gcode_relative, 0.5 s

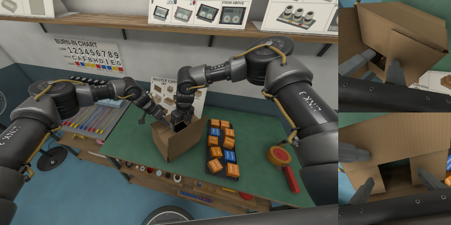R 537 -109 223, 1 0 -100, 50 -87 0, 103. L 564 -30 211, -13 -56 -82, 79 45 -43, 0. Base. Head -5 47. Camera 130 -7 759, 68 -6 -73, -9 -100 0

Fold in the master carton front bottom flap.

T1 G91 G1 X-30.0 Y-53.1 Z76.6 A5.5 B-4.2 C0.5 S56.2
T2 G91 G1 X0.0 Y0.0 Z-0.5
